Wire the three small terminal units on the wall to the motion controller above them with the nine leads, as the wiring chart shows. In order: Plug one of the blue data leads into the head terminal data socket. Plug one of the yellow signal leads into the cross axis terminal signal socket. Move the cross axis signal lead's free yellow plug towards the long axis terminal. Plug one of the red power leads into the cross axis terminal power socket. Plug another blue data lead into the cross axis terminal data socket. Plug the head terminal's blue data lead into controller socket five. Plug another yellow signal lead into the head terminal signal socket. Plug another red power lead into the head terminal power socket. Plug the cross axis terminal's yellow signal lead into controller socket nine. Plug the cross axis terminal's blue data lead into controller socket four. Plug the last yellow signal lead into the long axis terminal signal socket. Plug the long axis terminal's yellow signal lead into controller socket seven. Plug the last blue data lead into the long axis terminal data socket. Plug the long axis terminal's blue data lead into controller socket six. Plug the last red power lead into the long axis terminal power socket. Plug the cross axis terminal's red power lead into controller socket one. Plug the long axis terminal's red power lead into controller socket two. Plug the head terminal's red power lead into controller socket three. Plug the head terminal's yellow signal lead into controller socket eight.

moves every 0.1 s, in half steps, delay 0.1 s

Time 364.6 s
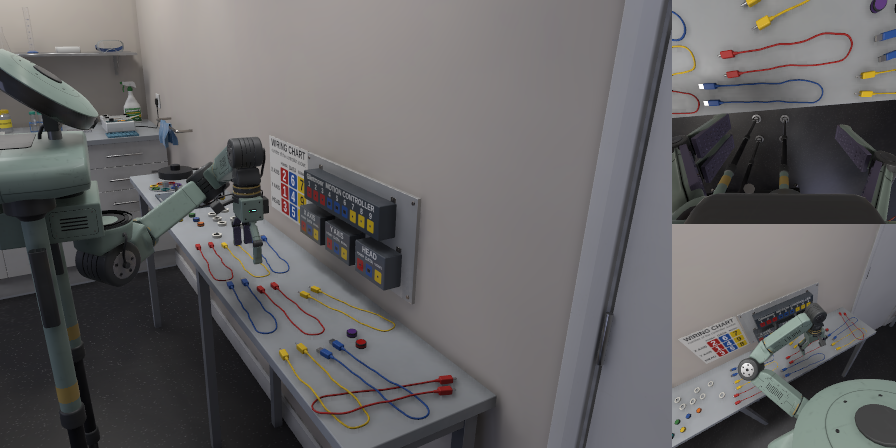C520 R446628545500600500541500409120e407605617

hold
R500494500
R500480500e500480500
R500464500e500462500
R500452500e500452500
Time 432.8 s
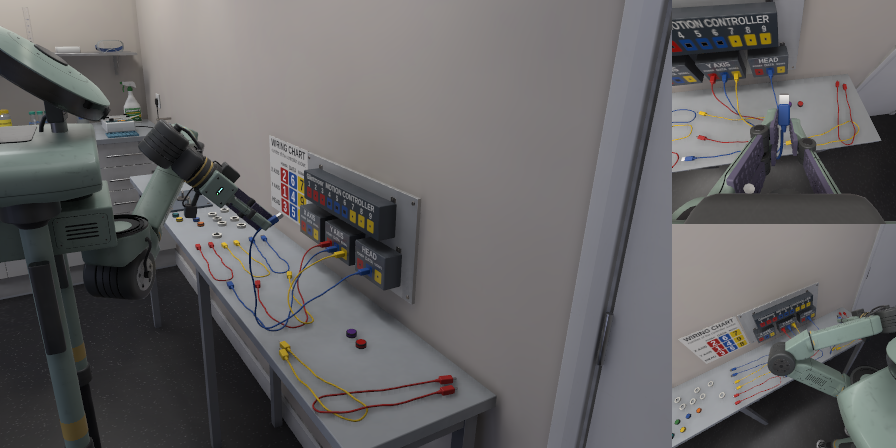C520 R458593513567569527537500407014e396576580

R504502628489478524500e399524508
R521514626484482532500e443524507
R540526625479486537500
R552536616477492537500
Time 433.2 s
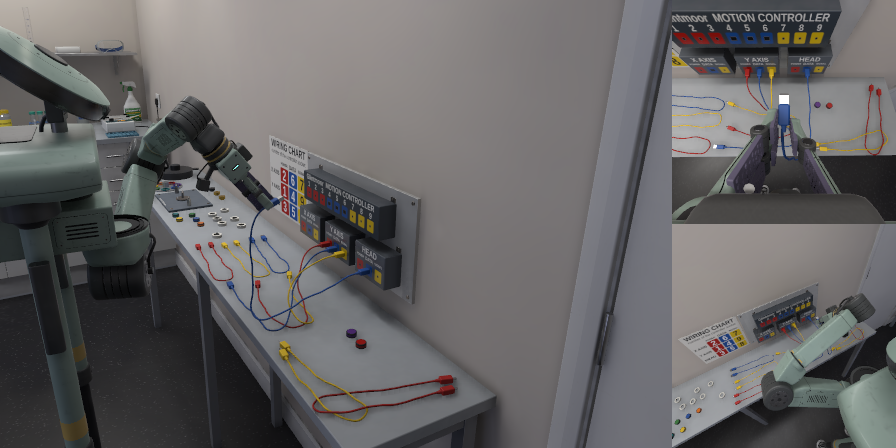C520 R458592538551581529549500413014e375582583

R561544608480500535500e526506507
R562546599482504531500e529496502
R561542583488504521500e539502504
R564538566493502512500
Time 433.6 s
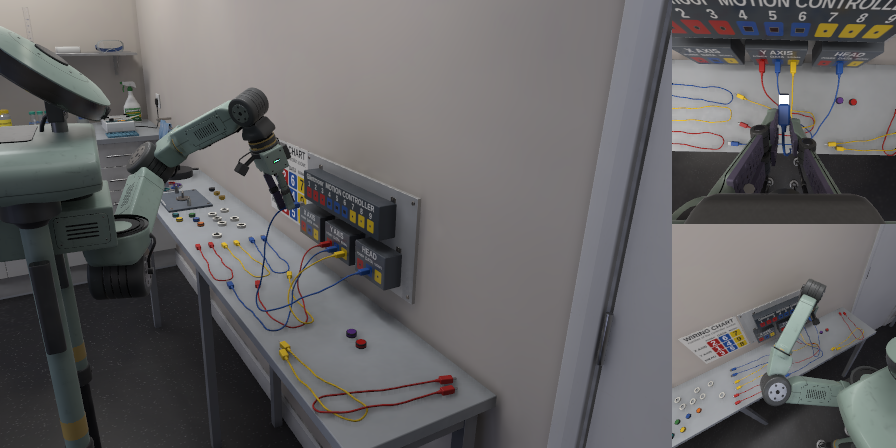C520 R469600561528595516551500414014e380584585

R561526546499500506500
R553514532
R539506520
R528504511501500498500
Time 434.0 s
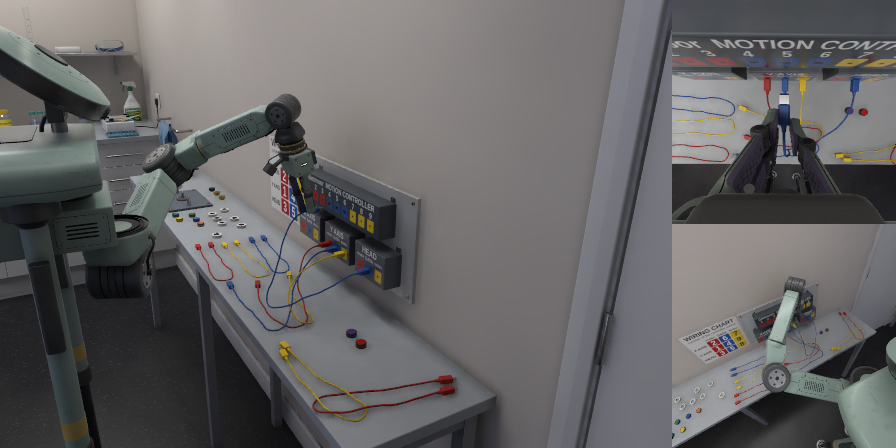C520 R481606572522597512550500413014e389586586

R516502504
R508500502
hold
hold
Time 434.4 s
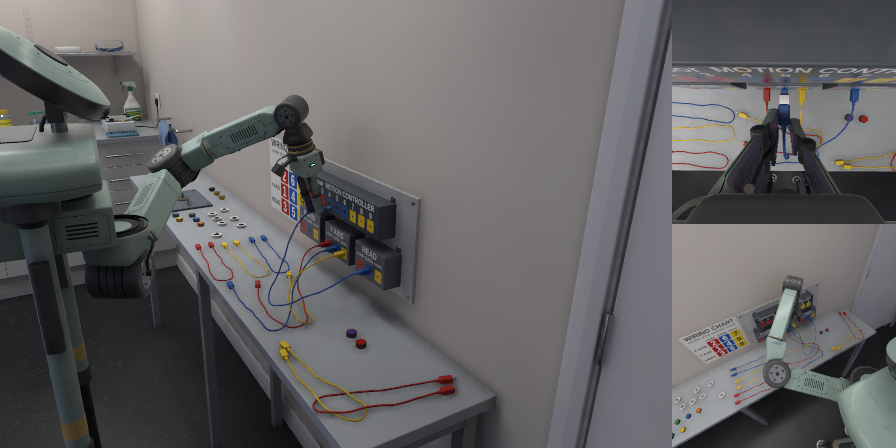C520 R485606574522597513550500413014e392586586

hold
R508500502
R516498504
R518500505
R517500507
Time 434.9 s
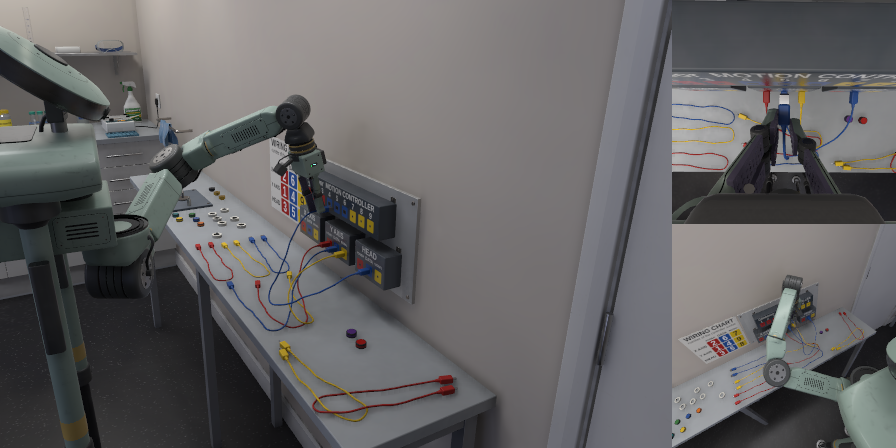C520 R486606574522597513550500413014e394586586

R512500507
R509500508
R509500505
R507498504501500498500
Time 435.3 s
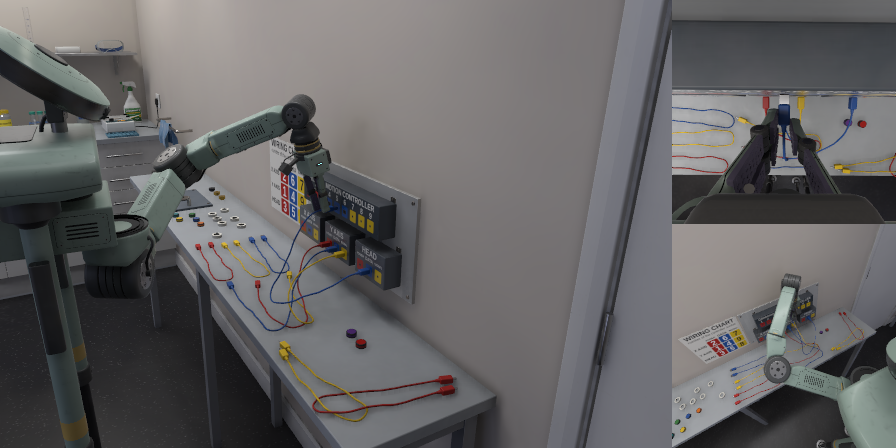C520 R489606576522597513550500413014e396586585

hold
hold
hold
R512500507502500497500
R519502511503500495500
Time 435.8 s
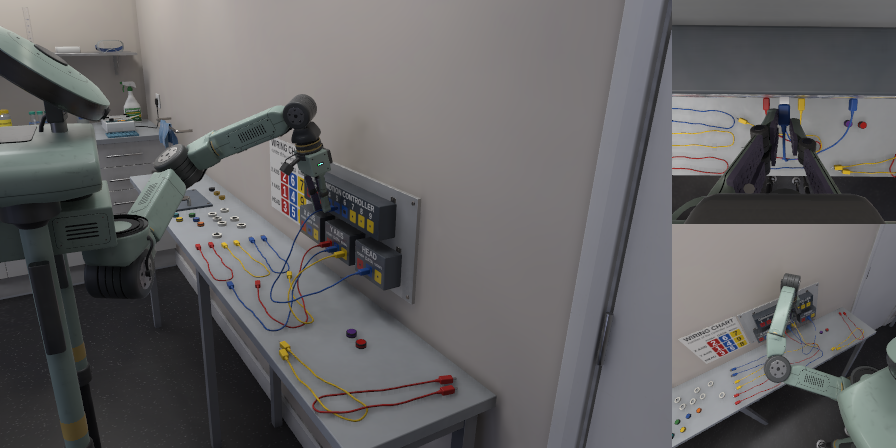C520 R490606576522597513550500413014e396586585

R520502509
hold
R509500505
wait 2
R503500502501500498500
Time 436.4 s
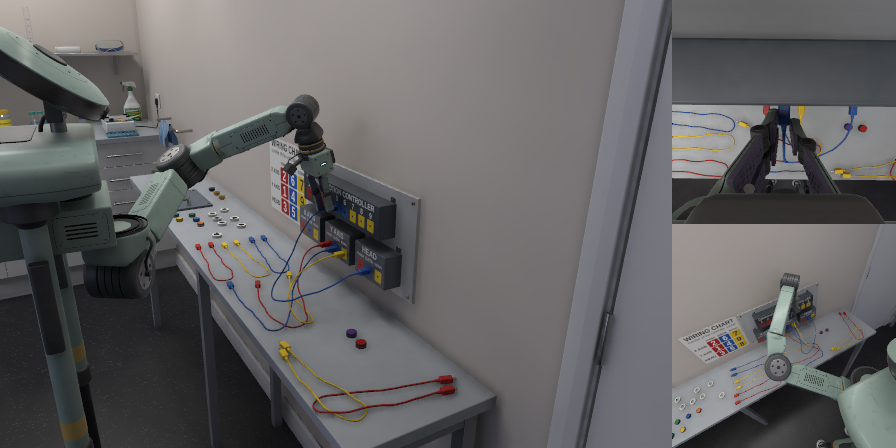C520 R492606577523597513550500413014e398586585

R497500498
hold
R497500498500500500500
hold
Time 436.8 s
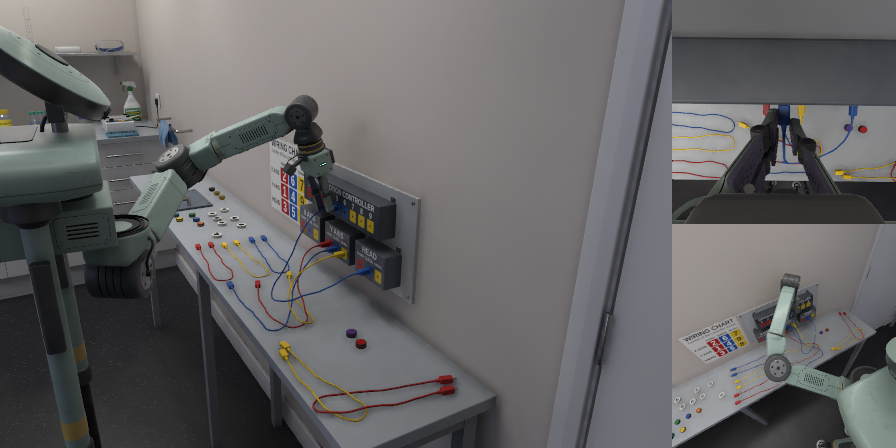C520 R492606577524596514550500413014e397586585

hold
R497500498499500502514
hold
hold
hold
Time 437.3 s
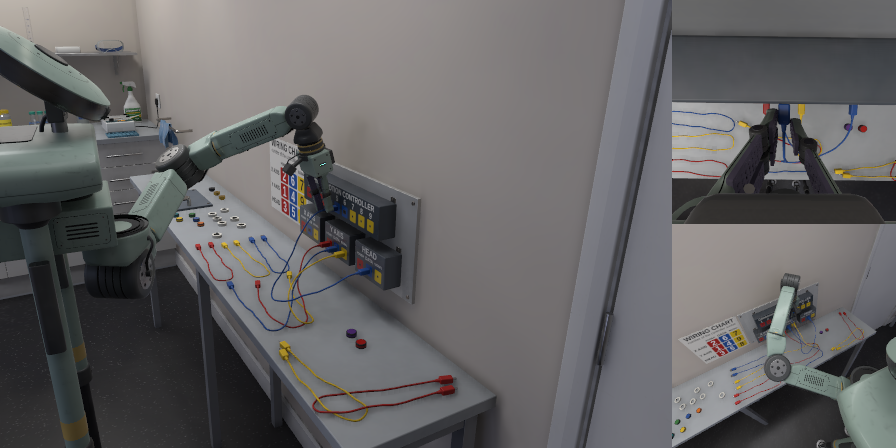C520 R491606577523596513550500413019e397586585

R500500500
hold
hold
hold
R495482497
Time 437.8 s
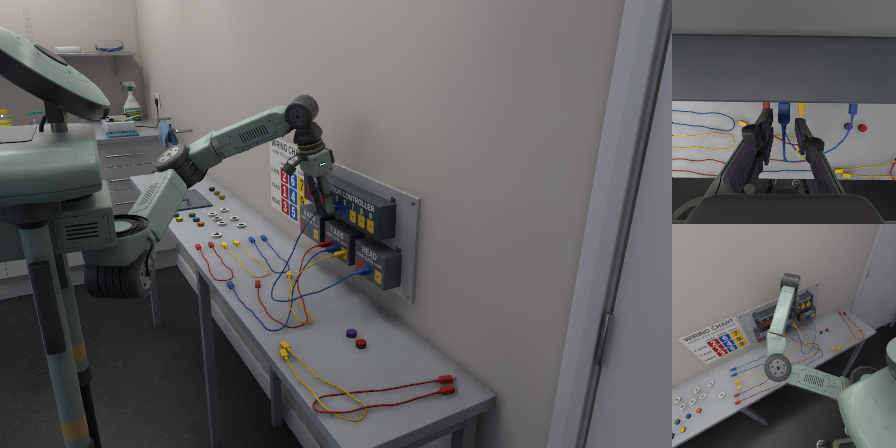C520 R491606577523596513550500413028e397586585

R487464490501500498500
R464450475505502491500
R439452454510502483500
R427478422514494476500
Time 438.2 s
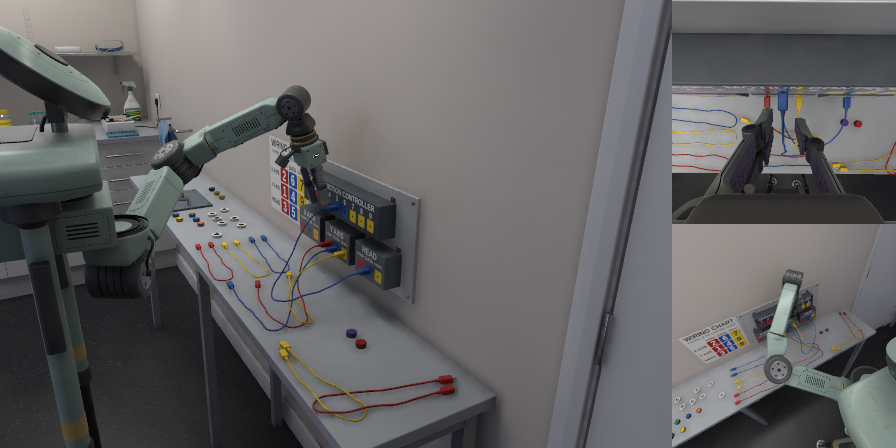C520 R486599573527595515549500413028e394583584

R431512395516482475500
R440542382515476477500
R449556382512476482500
R455572388506476490500e512470484
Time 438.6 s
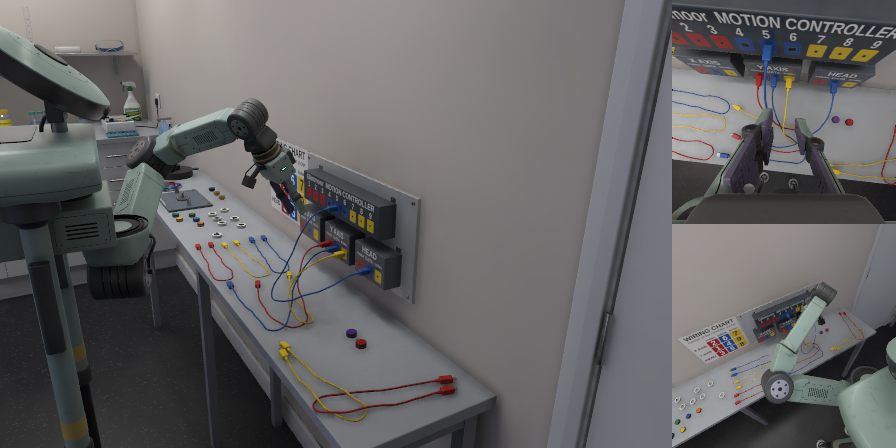C520 R472602552540586531560501420028e379581583

R465580395498474499500e557478488
R476588399492468507500e602486490
R485592400486458513500e634492486
R496586404478448515500e645496474
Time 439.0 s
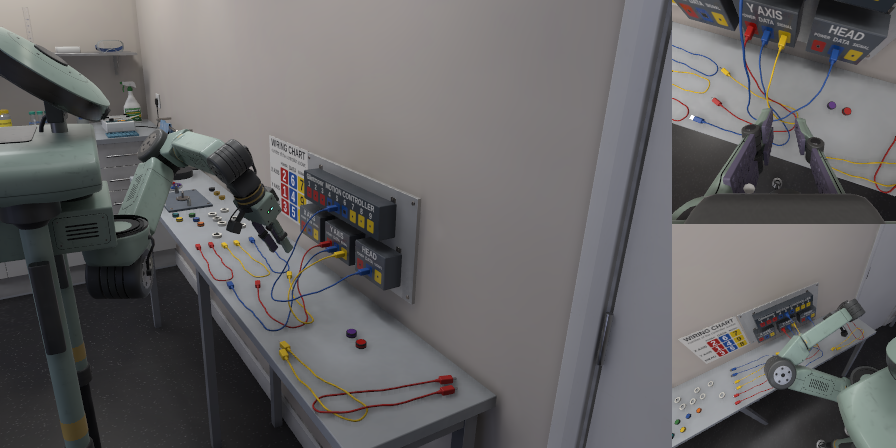C520 R466619531533586538575500434028e389576581

R504574406473438515500e641508469
R508558413475432511500e629518467
R511544419477428508500e607520464
R513532427482426504500e589520463
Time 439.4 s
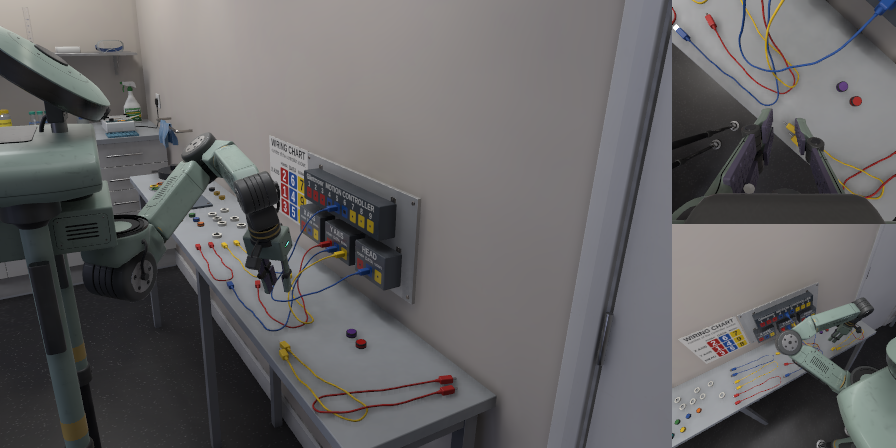C520 R467633512509594532597500474028e418576574

R515524437488428500500e571516467
R514522451494432499500e556514470
R514520462497440498500e548524479
R510516474498452499500e534520485
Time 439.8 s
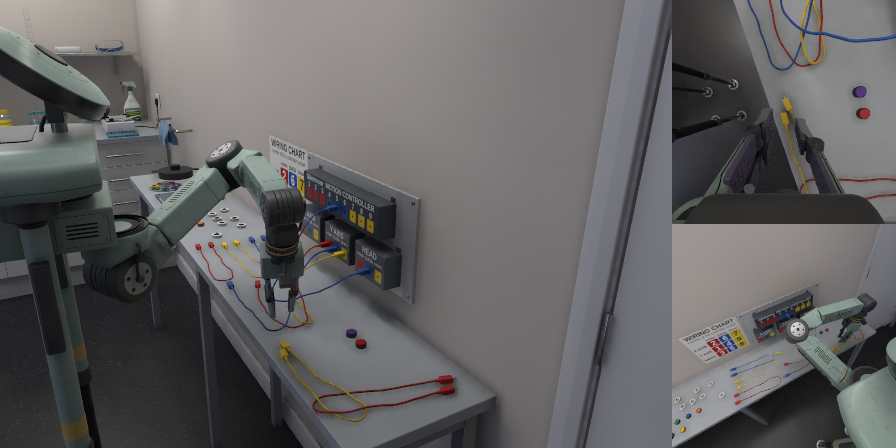C520 R470638500493596526597500524028e434579566

R509512480498462499500e520508488
R507508488499474497500
R505506491498484499500
R502504497500492500500
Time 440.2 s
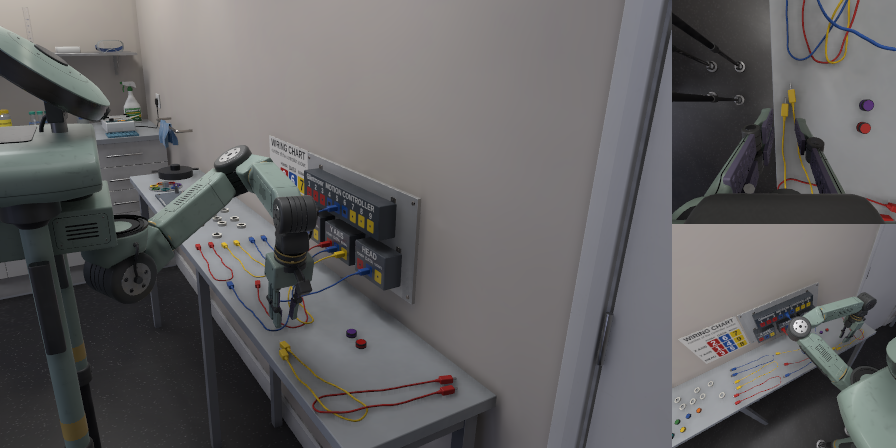C520 R472641496488597523588500547028e439581563

hold
hold
hold
hold
R500514500500506500497
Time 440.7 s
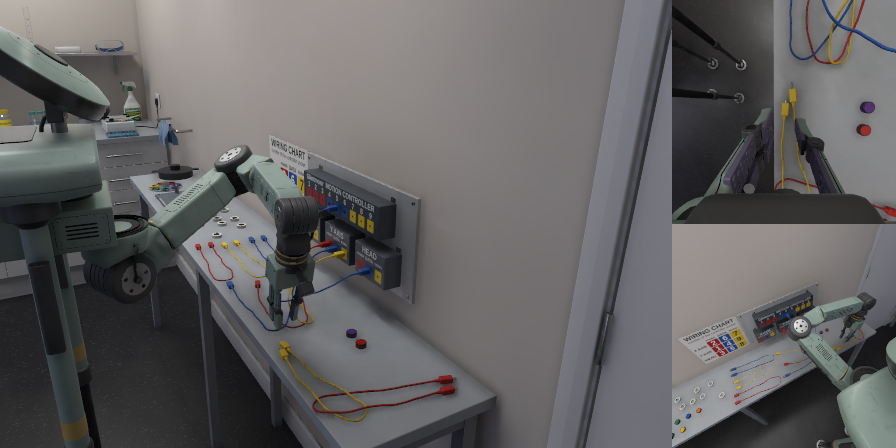C520 R472641496487597523587500549028e440581563

R497530501500512500500
R496552503500514500500
R497566501498512499500
R497572501
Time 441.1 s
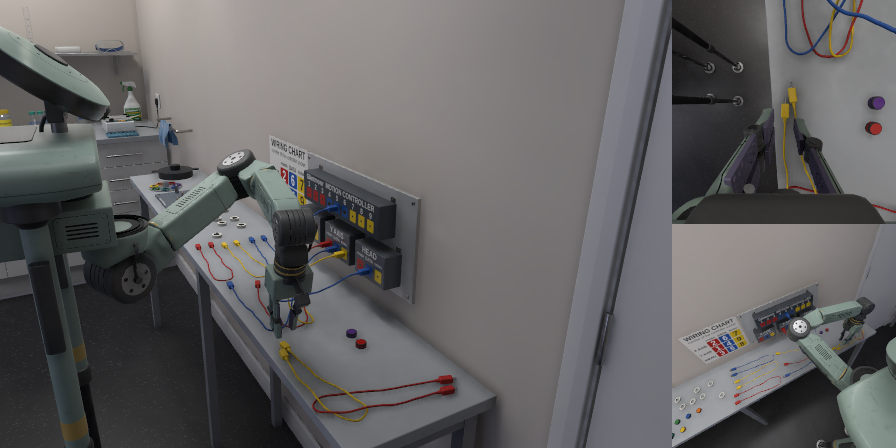C520 R471649496489597524590500543025e441584564

R498566499
R500552500
R500542500
R500528500
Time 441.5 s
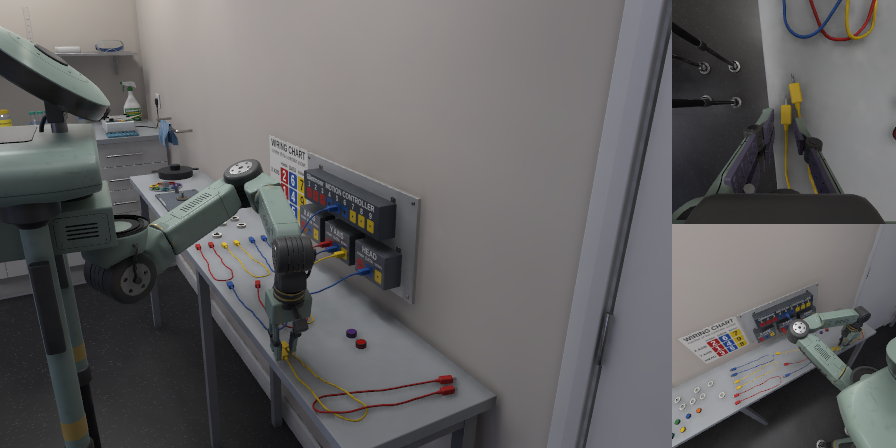C520 R471662496489597523591500541025e443590565

R500518500
R502508501
R503502502
R505502503
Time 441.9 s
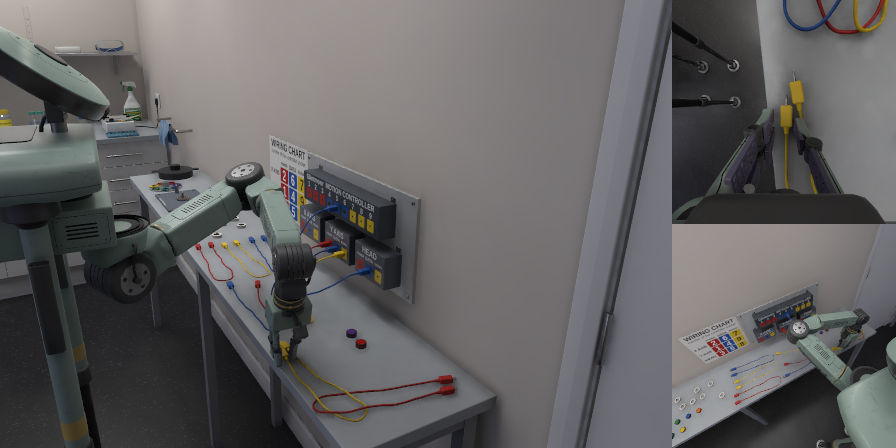C520 R471665496490597523591500541025e444592565

hold
R505502503
hold
hold
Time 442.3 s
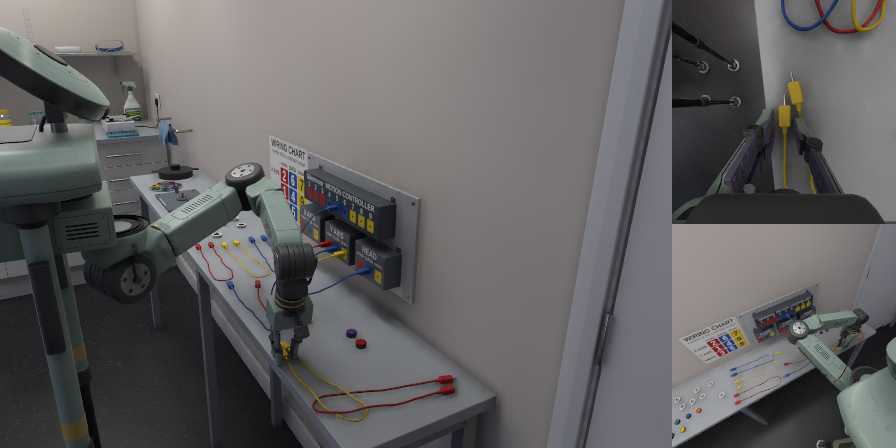C520 R472665496489597523591500541025e444592565

hold
hold
R502502501501500498475
hold
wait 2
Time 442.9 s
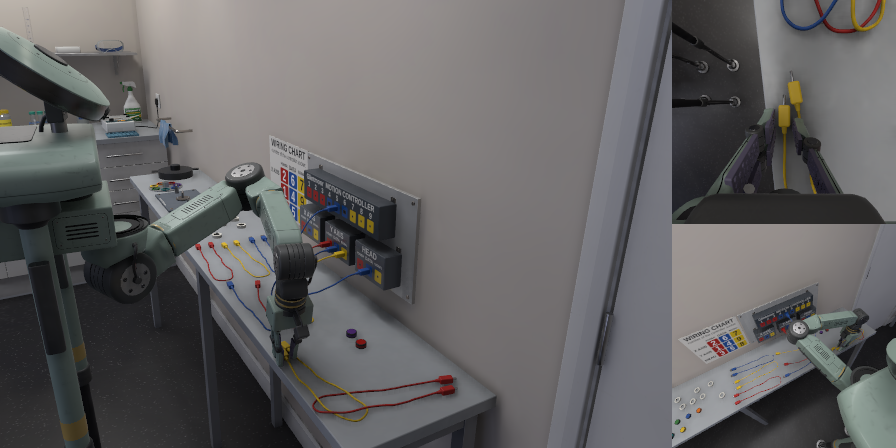C520 R472665496490597523591500541019e444592565

hold
hold
hold
hold
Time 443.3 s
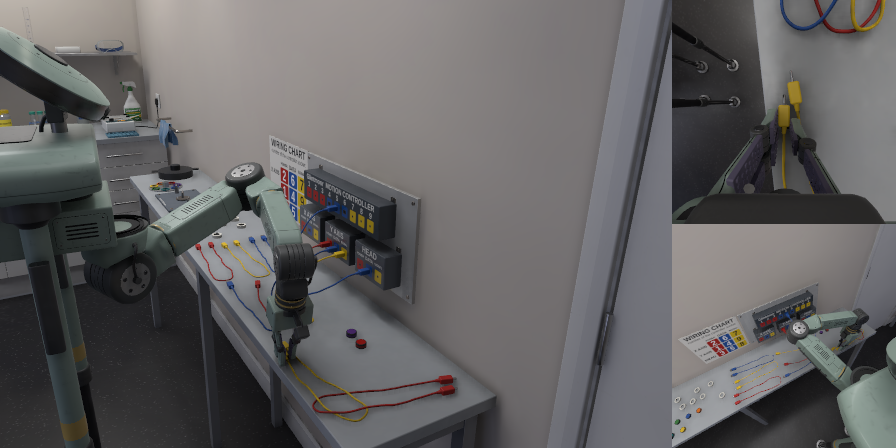C520 R472665496490597523591500541014e444592565

hold
hold
R500484500
R502462501500502500500
R502430505497514501500
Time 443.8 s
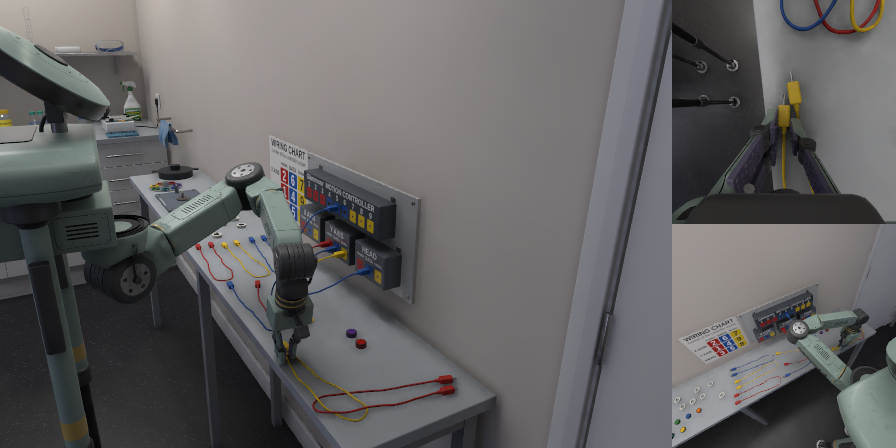C520 R472664496490597523591500541014e444592565

R500408512496530500500
R502404522494550499500
R507408529492568498500
R515428534493574501500
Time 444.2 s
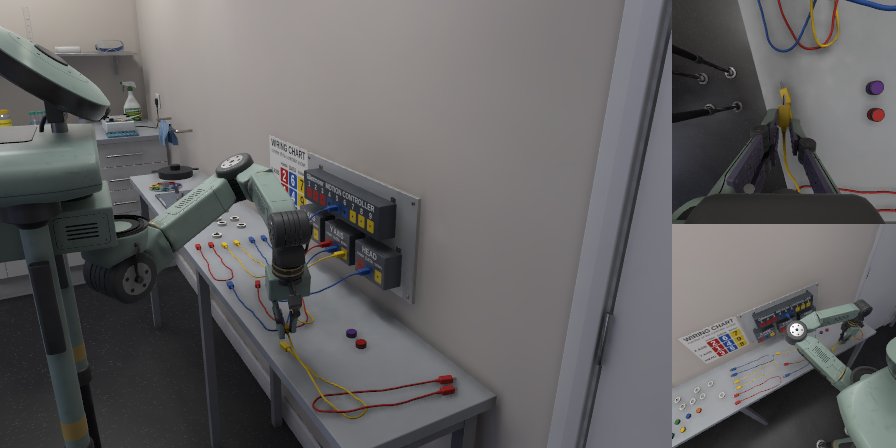C520 R472647499496598522598500521014e438587568

R522442538497576501500
R529456539502576501500e468500521
R534464542504576497500e466498520
R543470547506578497500e466498520
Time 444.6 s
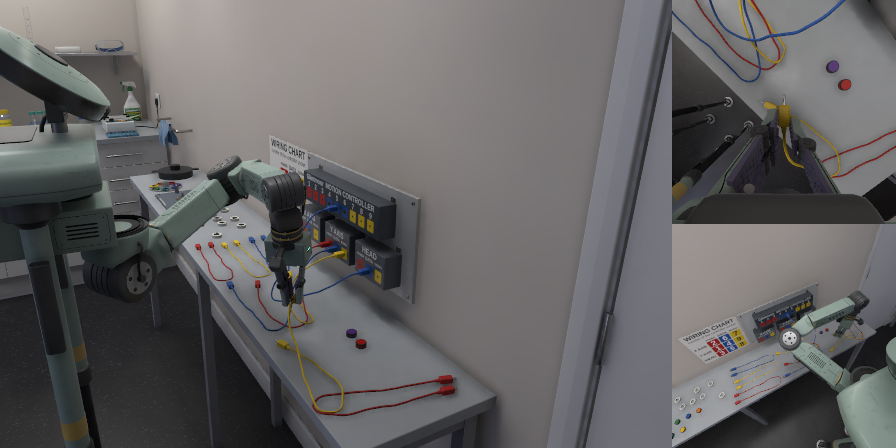C520 R476634506506598518595500469014e431589574

R553480548505574496500e468506521
R572498556505568496500e479522521
R588512561506560494500
R588524556505542496500
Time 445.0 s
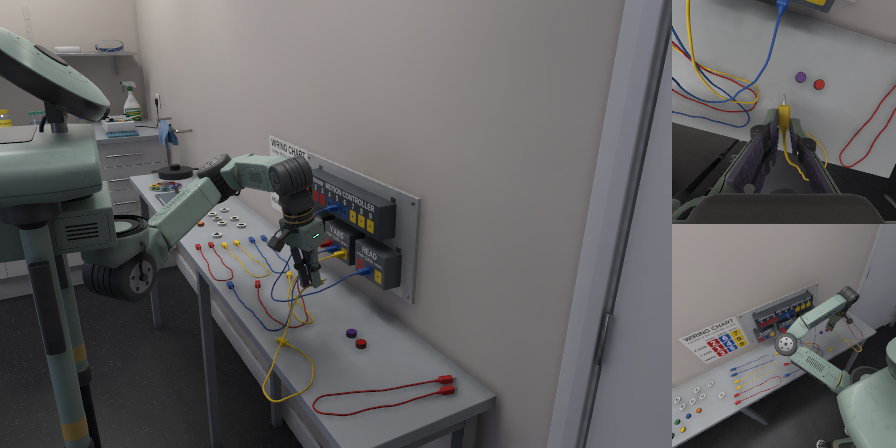C520 R487629516517597515566500425014e425591578

R579526547503524495500
R566520537
R553512532
R538506522
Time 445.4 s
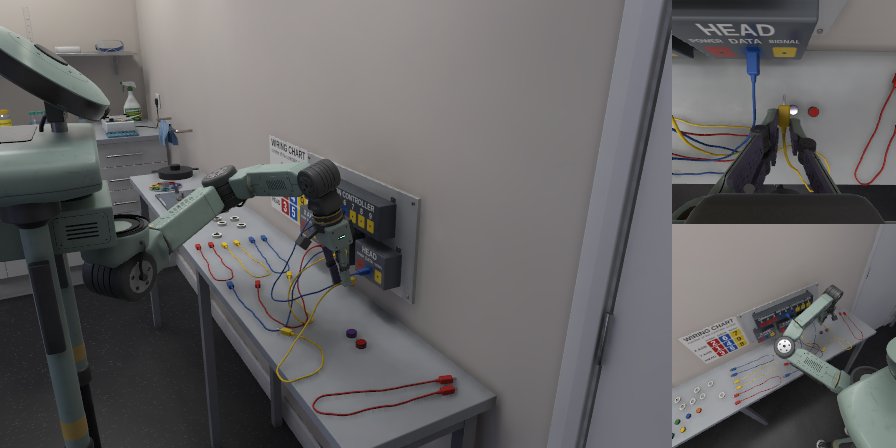C520 R504634527522597512549500413014e427598580

R525504512
R513500505
hold
hold
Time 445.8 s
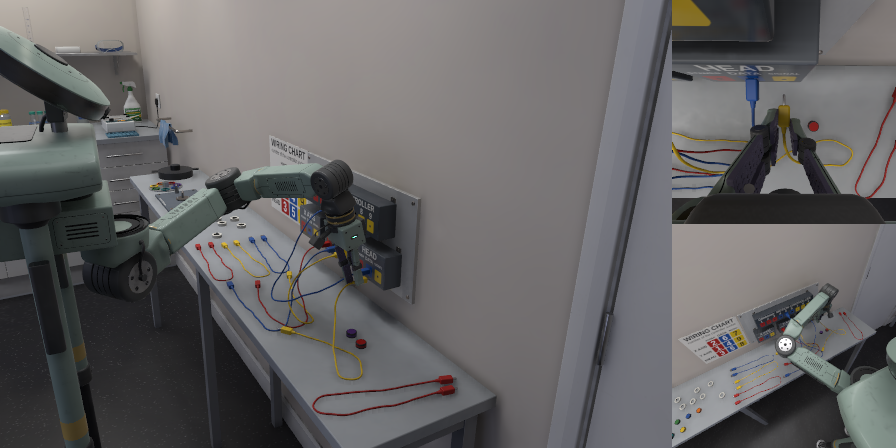C520 R510635530523597513550500413014e429598579

hold
hold
R507500504
R514500508501500503500
R517502510
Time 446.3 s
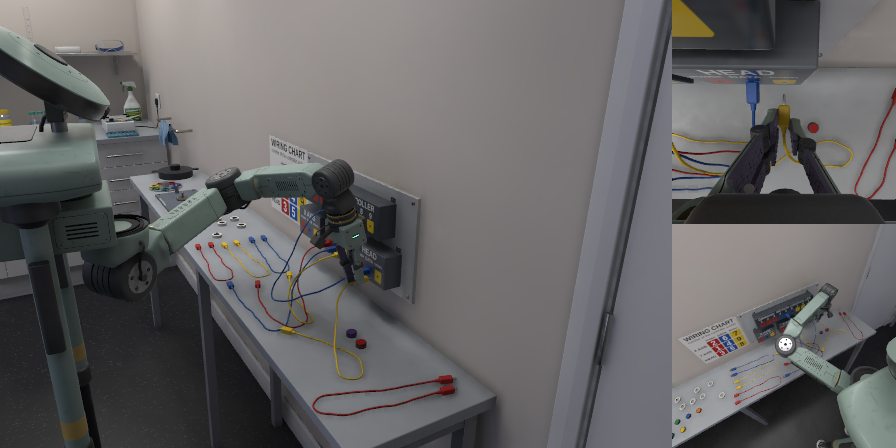C520 R511635531523597513550500413014e429598579

R516500509
R512500507
R510500506
R510500503
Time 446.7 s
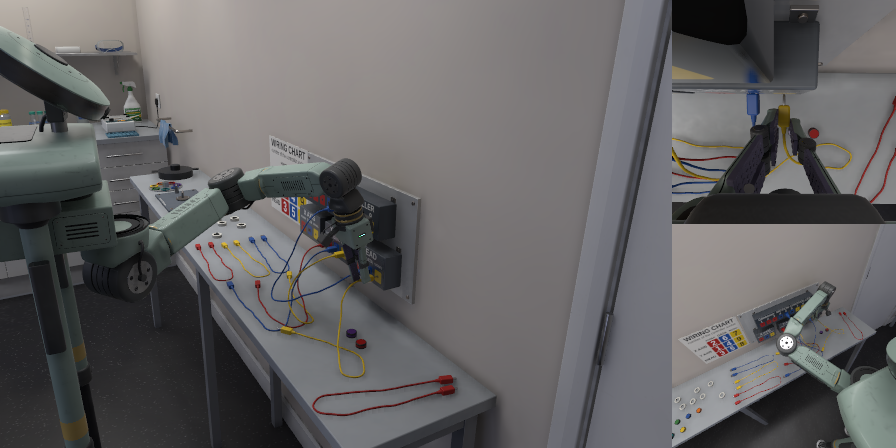C520 R514635532522597513550500413014e431598578

R507500504
hold
R503498502
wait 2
R512500507500500496500
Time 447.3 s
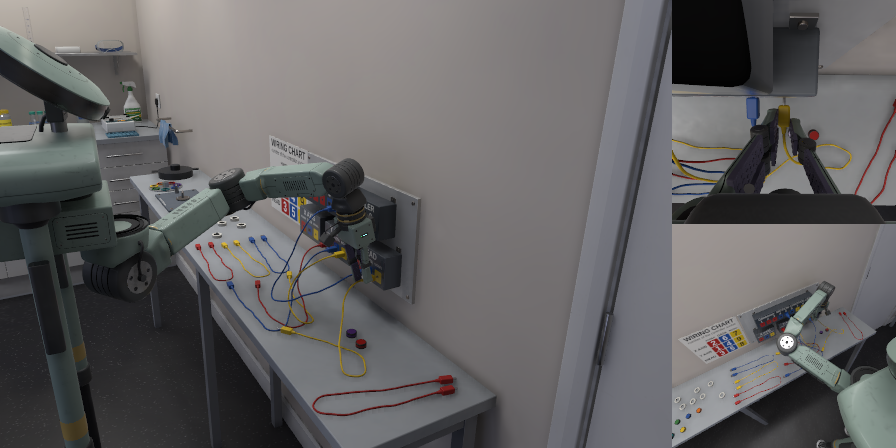C520 R515635533521597513550501413014e431598577

R521502512501500494500
R519502511
R516502509
R510502506502500497500
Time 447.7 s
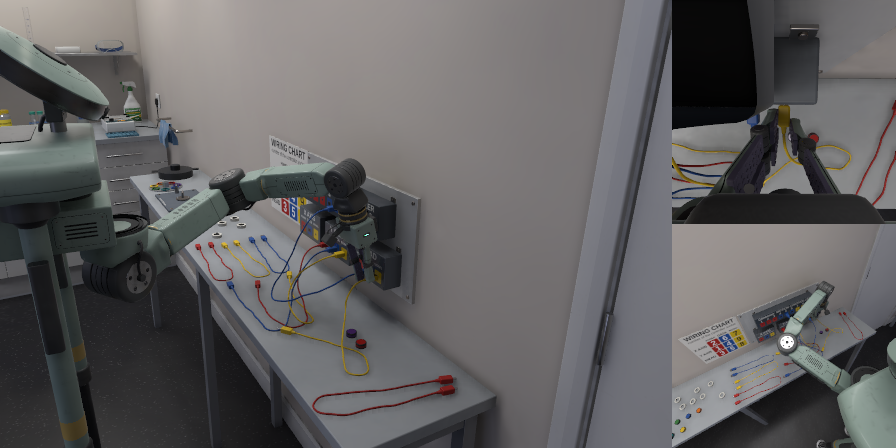C520 R516635534522597513550500413014e432599577

hold
hold
R502502501501500498500
R498500499500500500500
R497500498
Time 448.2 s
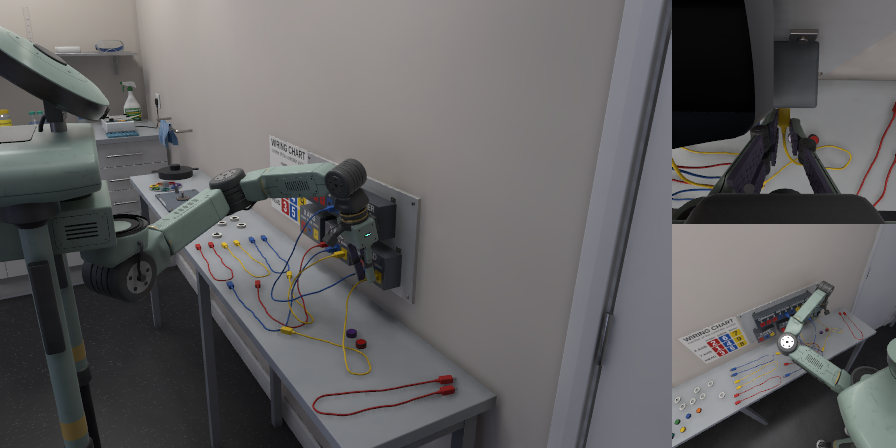C520 R517635534522597513550500413014e432598577

hold
hold
R497500498499500502514
hold
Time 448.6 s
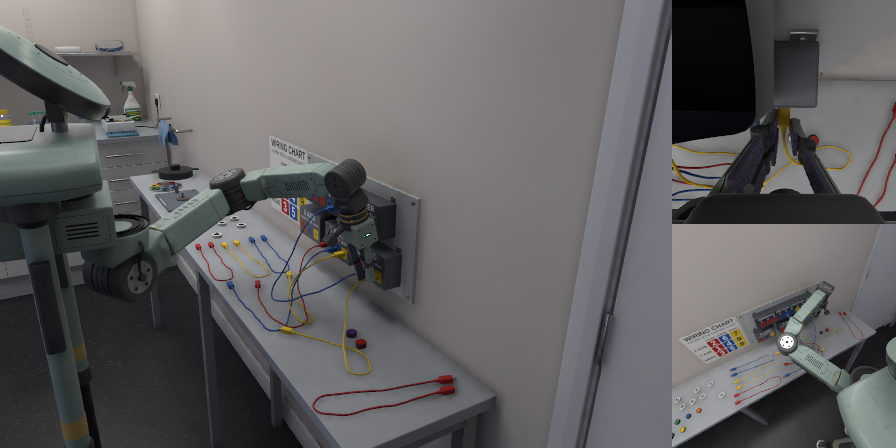C520 R517635534523596513550500413014e432598577

hold
hold
hold
hold
